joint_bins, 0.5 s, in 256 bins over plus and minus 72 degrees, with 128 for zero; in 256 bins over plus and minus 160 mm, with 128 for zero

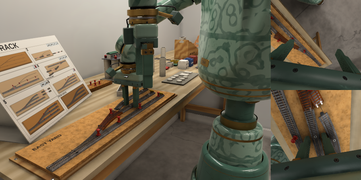R joints 64 21 -93 94 -147 94 -2, 395 -57 14, 0 1 -100, 77 -64 -1, 30. L joints 95 48 -101 121 -125 97 -136, 384 191 181, 1 0 -100, 0 100 0, 110. Torso joints 425. Base. Camera 462 708 318, -10 -94 -31, -99 12 -3

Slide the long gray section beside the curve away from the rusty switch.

128 129 128 129 128 128 128 1 128 128 128 128 128 128 128 255 128 128 128 128
